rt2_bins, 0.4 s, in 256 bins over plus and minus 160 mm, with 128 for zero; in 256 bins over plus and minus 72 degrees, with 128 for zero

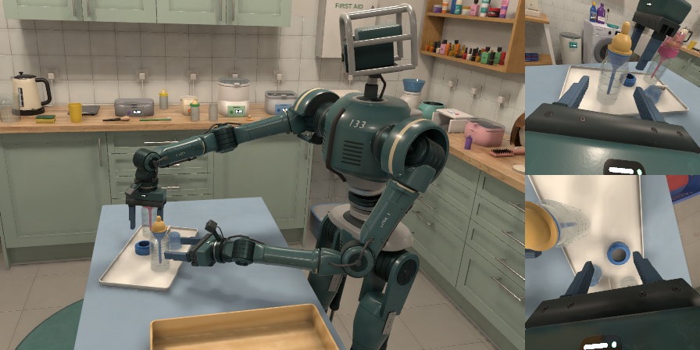R 614 -278 100, 6 3 -100, 82 -57 3, 70. L 569 -137 85, 63 -76 -17, -77 -64 0, 80. Base. Camera 990 1018 774, -48 -80 -35, -86 50 4

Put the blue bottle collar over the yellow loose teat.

0 130 113 99 125 133 142 92 128 128 128 128 128 128 69 128 128 128
